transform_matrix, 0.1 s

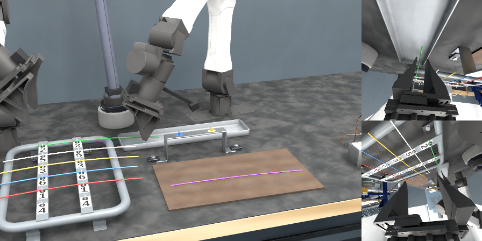R 198 -241 993, 16 61 -77, -94 34 7, 75. L 187 27 886, -8 -48 -87, 99 -14 -1, 22. Camera 1214 -282 1377, -86 34 -39, 37 93 -2
right matrix: -0.302 -0.940 0.161 0.198 -0.717 0.335 0.611 -0.241 -0.628 0.070 -0.775 0.993; gripper: 0.075
left matrix: 0.115 0.990 -0.078 0.187 0.865 -0.138 -0.482 0.027 -0.488 -0.012 -0.873 0.886; gripper: 0.022

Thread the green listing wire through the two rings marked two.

right matrix: -0.303 -0.940 0.160 0.198 -0.718 0.335 0.610 -0.241 -0.627 0.070 -0.776 0.993
left matrix: 0.111 0.991 -0.077 0.188 0.866 -0.135 -0.481 0.026 -0.487 -0.013 -0.873 0.886; gripper: 0.019
